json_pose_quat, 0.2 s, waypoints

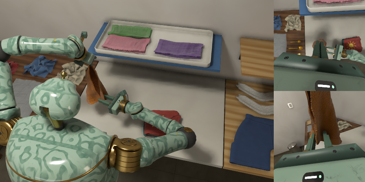R 450 17 205, 23 97 -6, 97 -23 1, 25. L 483 59 430, 53 1 -85, -22 -96 -15, 2. Base. Camera -328 -411 1217, 64 19 -74, 24 -97 -4
{"right": {"position": [0.450, 0.017, 0.205], "rotation": [0.421, -0.572, -0.453, -0.539], "gripper": 0.025}, "left": {"position": [0.483, 0.059, 0.430], "rotation": [0.041, -0.953, 0.130, -0.272], "gripper": 0.002}, "base": [0.000, 0.000, 0.000]}

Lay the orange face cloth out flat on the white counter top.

{"left": {"rotation": [0.041, -0.953, 0.129, -0.272], "gripper": 0.000}}
